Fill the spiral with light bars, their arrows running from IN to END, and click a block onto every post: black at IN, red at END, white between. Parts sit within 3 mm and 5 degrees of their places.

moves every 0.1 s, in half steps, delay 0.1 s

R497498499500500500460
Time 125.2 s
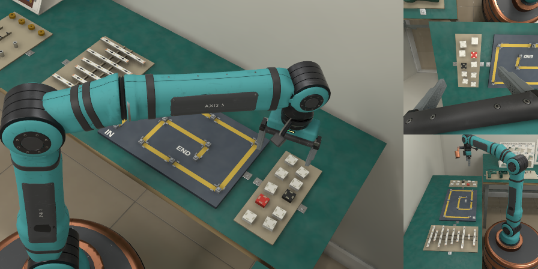C551 R567735426500600500406500535110

R489500505500496500460
R473506514500490500460
R449514531500484500460
R421524551500478500463
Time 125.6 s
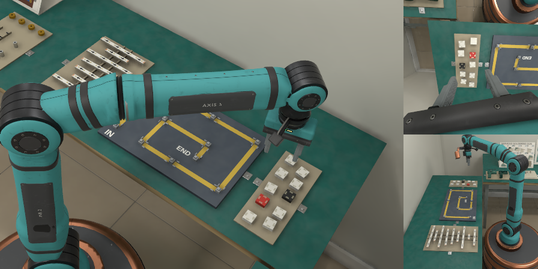C551 R564736428500600500405500532049

R399530564500474500500
R388534570502472499500
R385534573502472499500
R385536573502472499500
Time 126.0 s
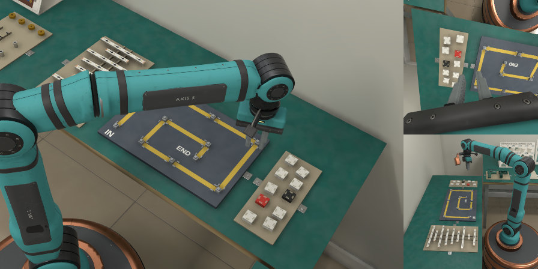C551 R548742439500600500402500517023

R386536574501474502500
R386536574501474502500
R386536574501474502500
R385536573503472501500
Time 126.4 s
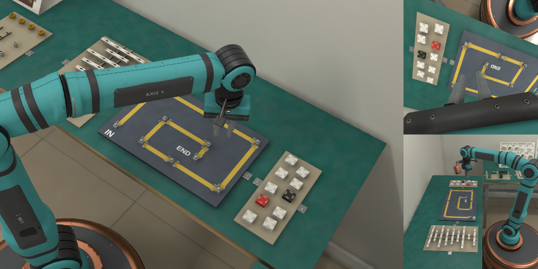C551 R527749453500600499400500499023

R385536573503472501500
R385536573501472502500
R386536574501472502500
R386538574501472502500
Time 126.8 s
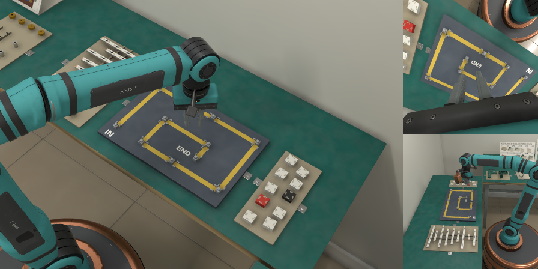C551 R507756466500600499402500482023

R386538574503474501500
R386536574503474501500
R384536575503474501500
R384536575501472502500
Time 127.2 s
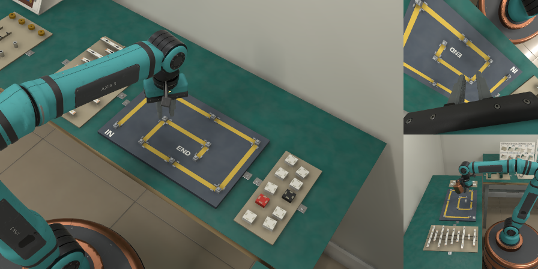C551 R490762477501600499405500469023

R386538574501472502500
R387536576501472502500
R386536574501472502500
R386536574502472503500
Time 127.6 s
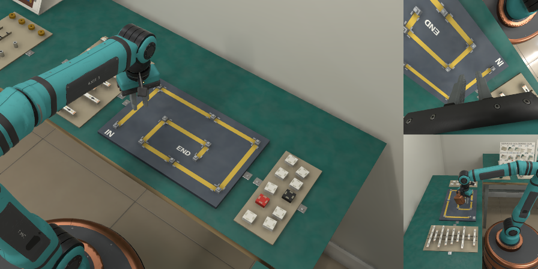C551 R469769492501600499412500452023

R386538574502472503500
R387538576502474503500
R387538576501472502500
R386536574501472502500
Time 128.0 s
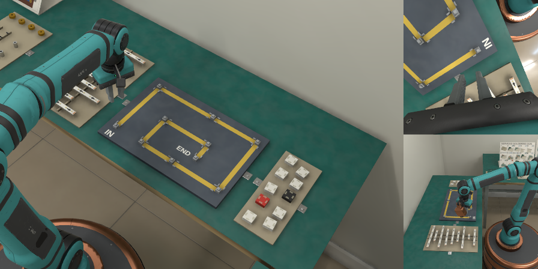C551 R449776505501600499421500438023

R386534574501472502500
R384530575501474502500
R390528574501474502500
R396528568501472502500
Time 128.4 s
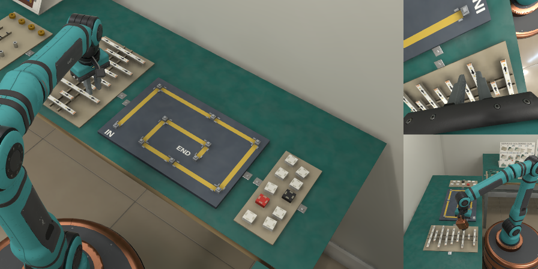C551 R430782518501600499433500426023

R415528557502474503500
R438524540502480503500
R463518525501488502500
R484508512501494502500
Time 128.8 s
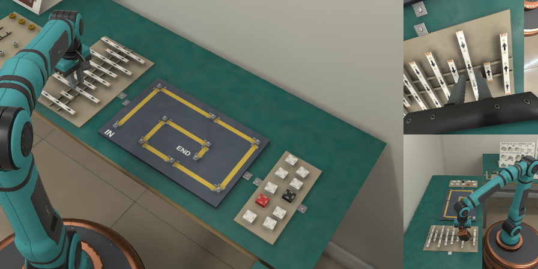C551 R418787526500600499443500418023

hold
hold
hold
hold
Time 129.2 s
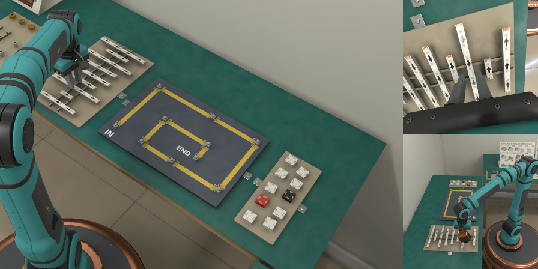C551 R418787527500600500444500417023

hold
R501496497
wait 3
R499500498
R498512497
R498526497
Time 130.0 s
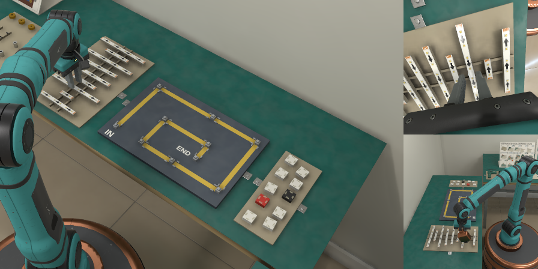C551 R418787526500600500443500418023

R498530497
R499524498
R499512498
hold
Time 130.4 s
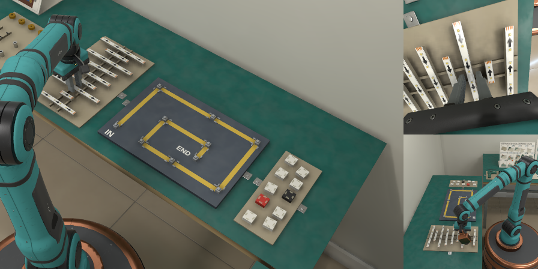C551 R417792526500600500443500418023

R501500497
R501498497500500500477
hold
hold
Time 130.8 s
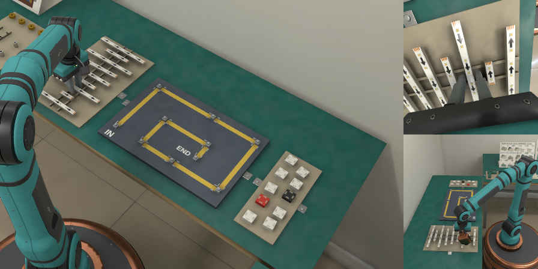C551 R417792526500600500443500418013

hold
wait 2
R499478498
R502462499500502500500
R508456498502510499500
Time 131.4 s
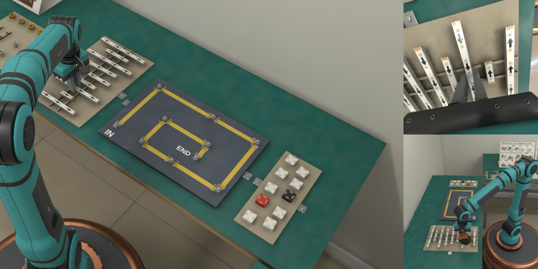C551 R417790526500600500443500418013

R517464494500520500500
R531470490500532500500
R546474486500540500500
R553478484500546500500
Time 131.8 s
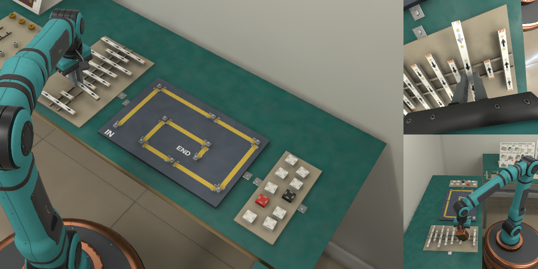C551 R422784525500600500431500428013

R557482482500548500500
R560484482499546498500
R560486482501546497500
R560490482501546497500
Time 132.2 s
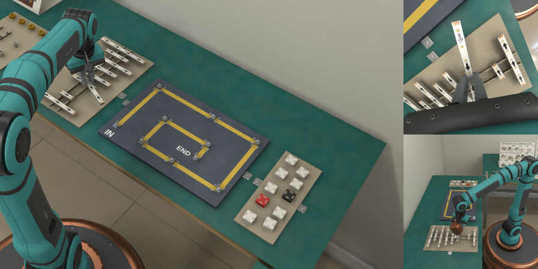C551 R432782522500600500413499450013

R558492483502546499500
R558494483500546500500
R560496482500546500500
R560498482499548498500
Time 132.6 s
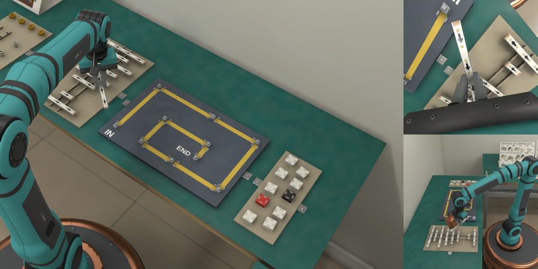C551 R440781520499600500404499473013

R557498482499546498500
R557500482499546498500
R558502483502546499500
R560506482502546499500
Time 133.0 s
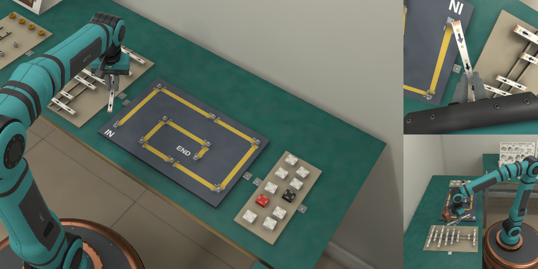C551 R452781517499600500400499504013

R558508483502546499500
R560510482499546498500
R558512483499546498500
R555514483499546498500
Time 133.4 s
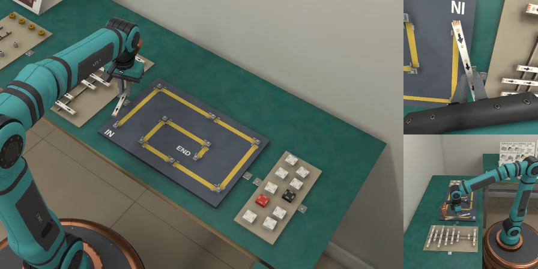C551 R462783514500600500405500531013

R549516484499546498500
R537518487499540498500
R525516492500530500500
R513510494502518499500
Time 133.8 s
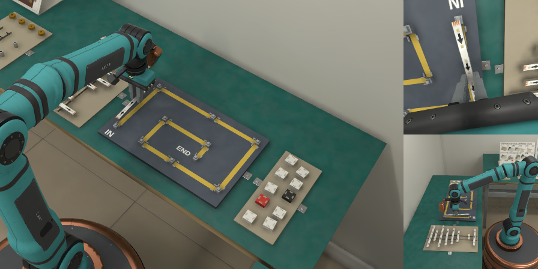C551 R469787512500600500416500554013

hold
hold
hold
hold
hold
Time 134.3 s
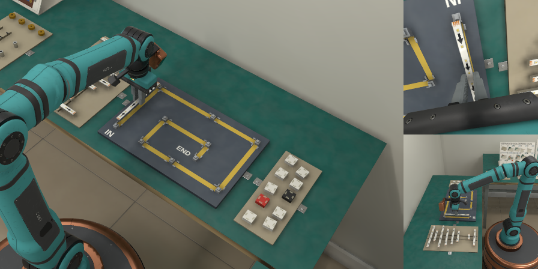C551 R470787512500600500418500557013

R499500498
R496504498
R496510498
R496514498
R499518498
R499518498
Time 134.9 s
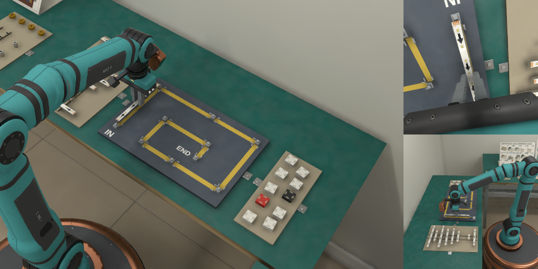C551 R470789512500600500418500557013

R499516498
R499512498
R499508498
hold
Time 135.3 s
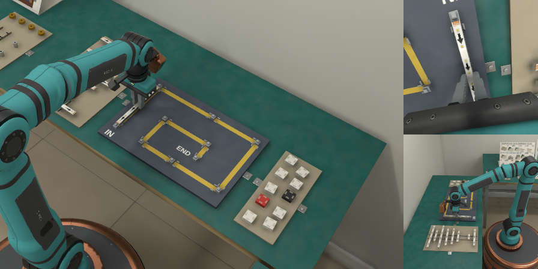C551 R470792512500600500418500557013

hold
hold
R499498498500500500510
hold
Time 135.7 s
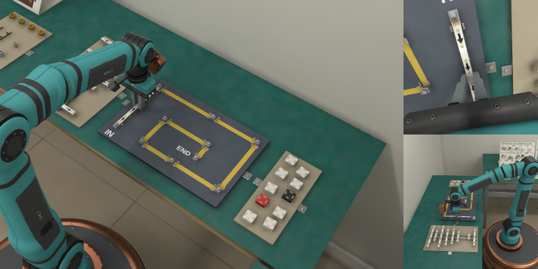C551 R470793512500600500418500557016

hold
hold
R500494500
R499478498
R500462500
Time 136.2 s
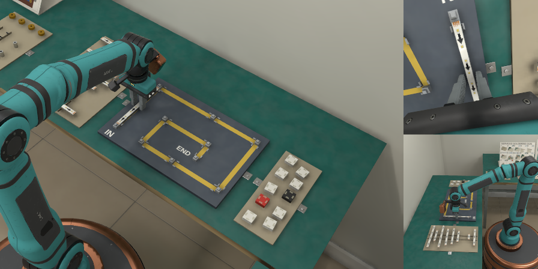C551 R470792512500600500418500557023

R497456507500510500500
R494462518500520500500
R487470536500534500500
R483474553500540500500
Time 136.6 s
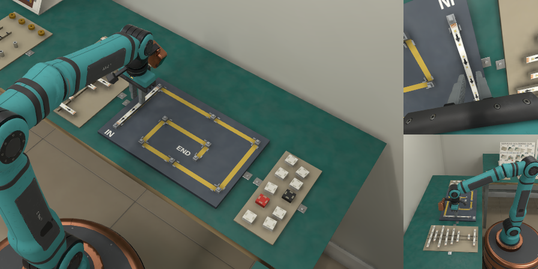C551 R469786515500600500424500564023

R480478564500546500500
R478480567500546500500
R478484567500548500500
R476486568500548500500
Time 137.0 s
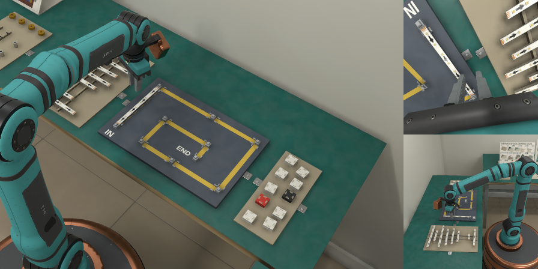C551 R466783524500600500441500581023

R476490568500548500500
R476492568501548502500
R479494569503546501500
R479496569500546500500
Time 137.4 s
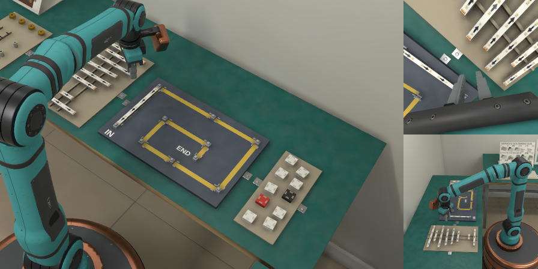C551 R462781536500600500467500594023

R478498567500546500500
R476500568500548500500
R476502568502548499500
R479502569502548499500
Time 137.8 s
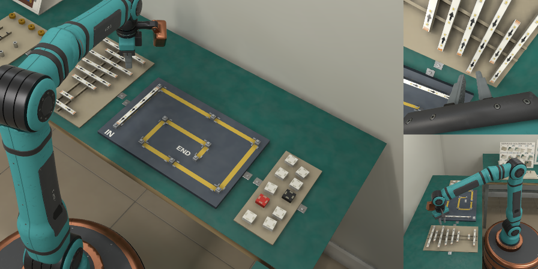C551 R458781550500600500498500600023

R479504569501546502500
R478506567501546502500
R478508567501548502500
R478512567500548500500
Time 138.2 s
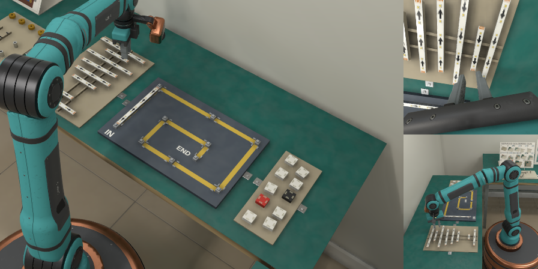C551 R455782561500600500523500597023

R479514565500548500500
R482516558500546500500
R485516544500538500500
R490514530500530500500
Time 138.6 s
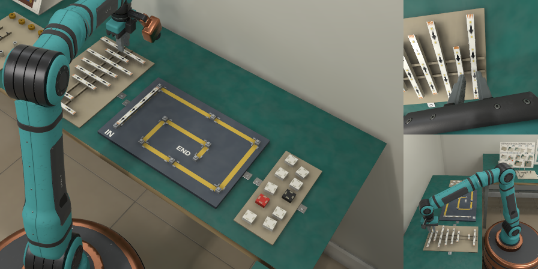C551 R451785572500600500549500587023

R495508515
R498502504503508501500
R500500500
hold
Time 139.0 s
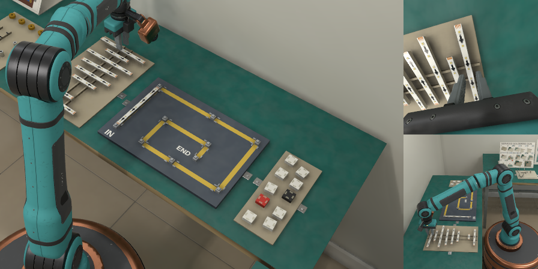C551 R450787575500600500558500581023

R502498499500500500500
R501500497
R498512497
R497526495
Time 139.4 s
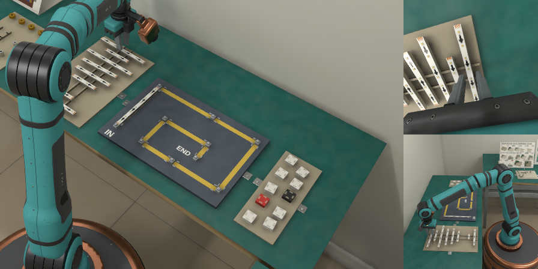C551 R450787575500600500558500581023

R498530497
R498524497
R499512498
hold
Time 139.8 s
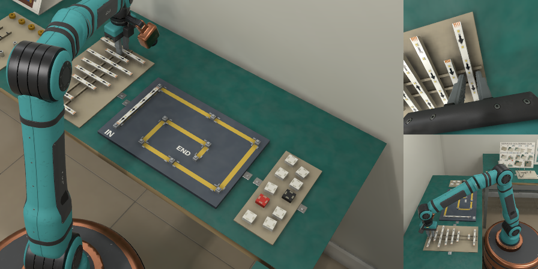C551 R450792575500600500558500581023

hold
R501498497500500500477
hold
hold
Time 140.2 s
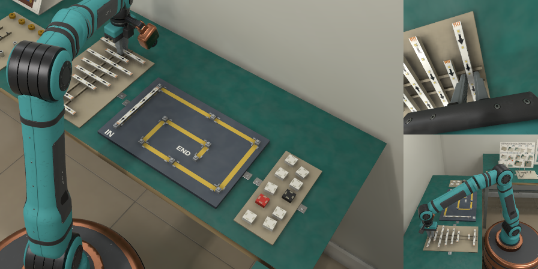C551 R450793575500600500558500581013

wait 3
R501478497
R502460496
R512452488
R527458474
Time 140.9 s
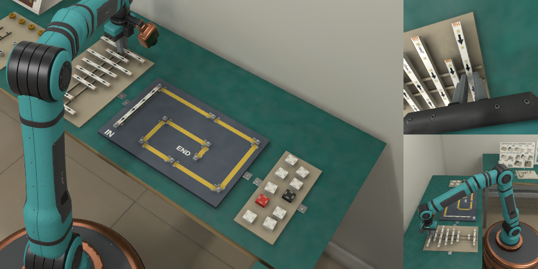C551 R450789574500600500558500581013

R548466452
R569470432
R581474418
R588480414
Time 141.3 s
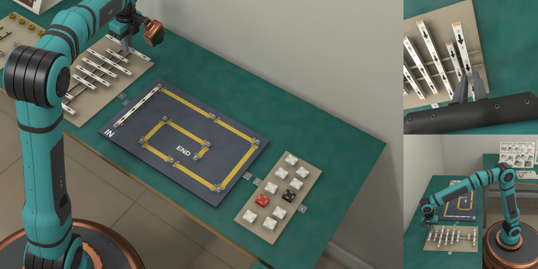C551 R457784568500600500558500581013

R589484411499498498500
R590488410
R590492410
R590496410
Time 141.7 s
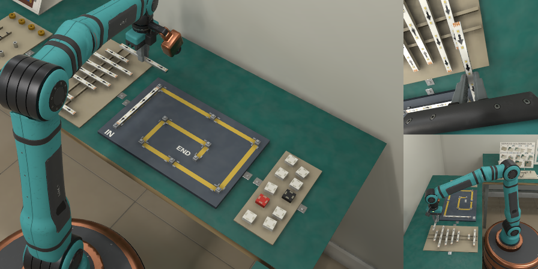C551 R474781551500600500557500582013

R590500413
R590504413
R590510413499498498500
R589514411
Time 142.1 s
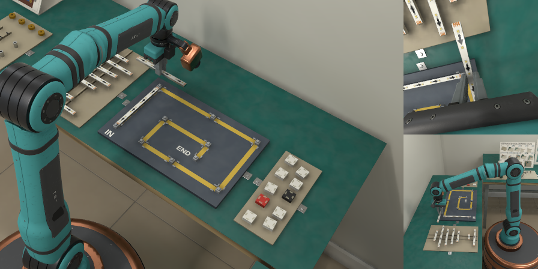C551 R487781538500600500557500582013

R584518416
R575520424
R558524441
R539522460
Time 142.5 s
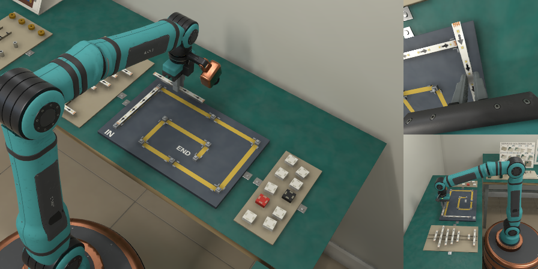C551 R503785522500600500557500582013

R520514479
R508506490
hold
hold
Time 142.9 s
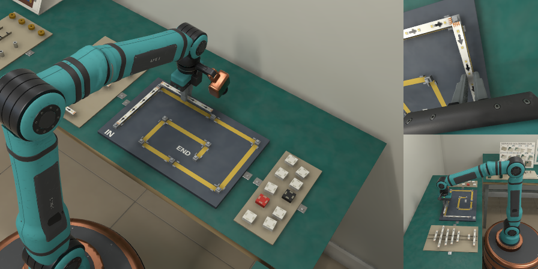C551 R507788519500600500557500582013

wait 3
R497498499
hold
hold
R495506499
R495514499
R495520499
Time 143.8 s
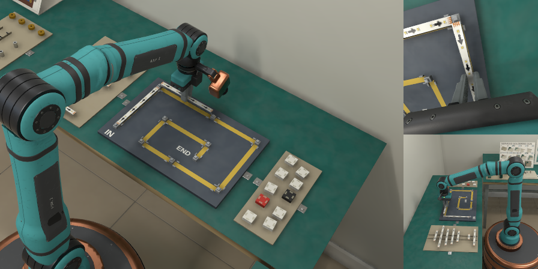C551 R507789519500600500557500582013

R497520499
R499516498
R499514498
hold
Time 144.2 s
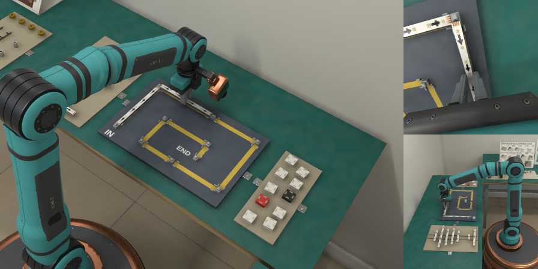C551 R507792519500600500557500582013

R497504499
hold
hold
R497500499501498502510
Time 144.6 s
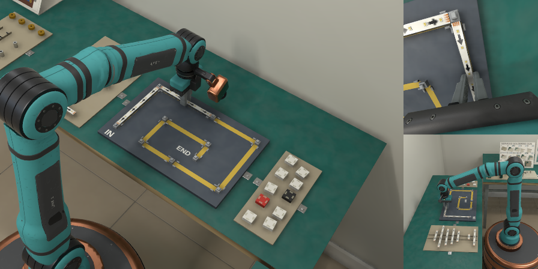C551 R507793519501600499557500582013

hold
hold
R499496498
R499486498
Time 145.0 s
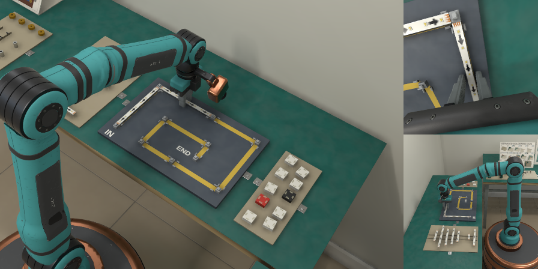C551 R507793519500600500556500583023

R499468498
R489456502
R475454508
R451460520
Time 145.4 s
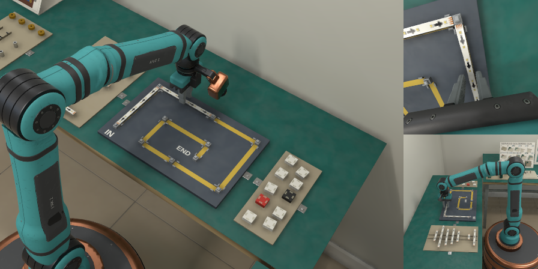C551 R505788519500600500556500583023

R422466534
R399472543
R386476548501498502500
R384480548
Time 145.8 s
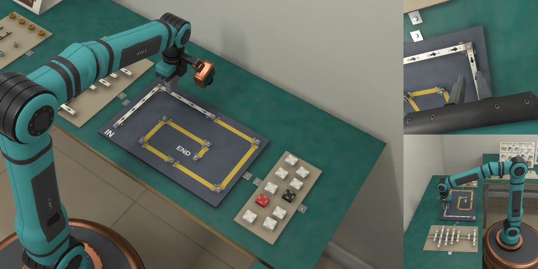C551 R491783526501600500556500583023

R383486550501498502500
R383492550
R383496550
R382500549501498502500
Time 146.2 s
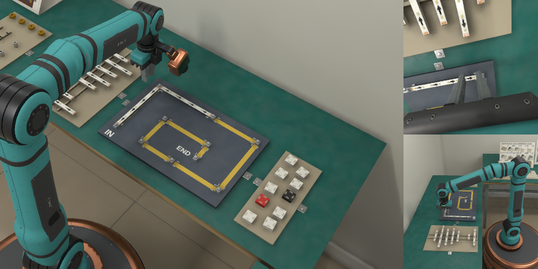C551 R471781535501600500555500583023

R382502549
R380506550
R383510550
R386516548501498502500
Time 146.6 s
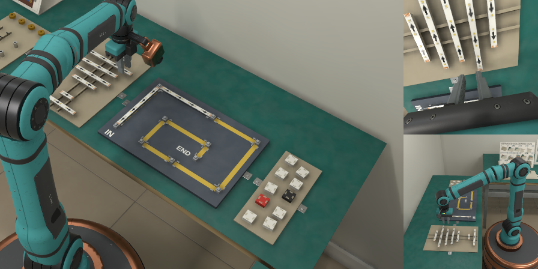C551 R451782543501600500554500584023

R394518546
R411520538
R434520526
R458516516
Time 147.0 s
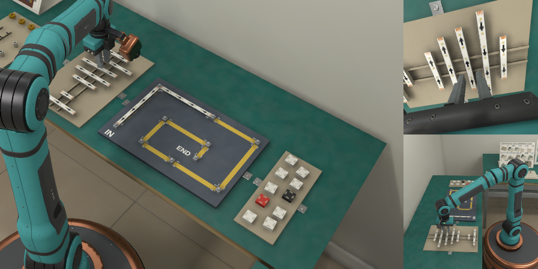C551 R435786550501600500554500584023

R481508507
hold
hold
hold
hold
